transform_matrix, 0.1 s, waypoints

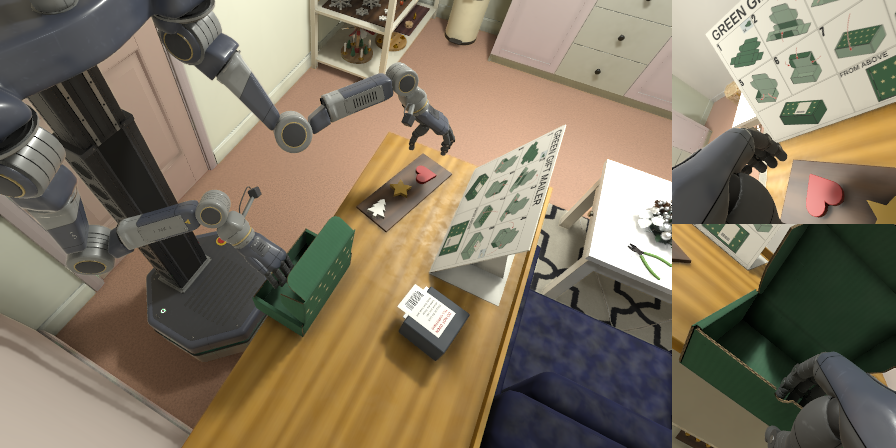R 412 -22 44, 10 0 -99, 99 0 10, 29, tips 15 25 124, 21 69 125, 4 69 125, -13 69 122, -28 72 109. L 603 489 126, 1 0 -100, -94 -35 -1, 76, tips 15 -1 124, 21 -92 125, 4 -92 125, -13 -93 121, -27 -93 108. Base. Camera 721 -342 933, -23 49 -84, 88 48 3
right matrix: -0.001 0.995 0.102 0.412 1.000 0.001 -0.001 -0.022 -0.002 0.102 -0.995 0.044; gripper: 0.029; thumb: 0.015 0.025 0.124; index: 0.021 0.069 0.125; middle: 0.004 0.069 0.125; ring: -0.013 0.069 0.122; little: -0.028 0.072 0.109
left matrix: 0.352 -0.936 0.008 0.603 -0.936 -0.352 -0.002 0.489 0.004 -0.007 -1.000 0.126; gripper: 0.076; thumb: 0.015 -0.001 0.124; index: 0.021 -0.092 0.125; middle: 0.004 -0.092 0.125; ring: -0.013 -0.093 0.121; little: -0.027 -0.093 0.108
base: 0.000 0.000 0.000

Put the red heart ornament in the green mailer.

right matrix: -0.002 0.995 0.102 0.411 1.000 0.002 -0.001 -0.022 -0.001 0.102 -0.995 0.045; gripper: 0.028; index: 0.020 0.068 0.125; little: -0.027 0.072 0.110
left matrix: 0.393 -0.919 0.002 0.617 -0.919 -0.393 0.005 0.513 -0.004 -0.004 -1.000 0.125; gripper: 0.075; index: 0.021 -0.091 0.125; ring: -0.013 -0.092 0.122; little: -0.027 -0.094 0.108
base: 0.000 -0.001 0.000
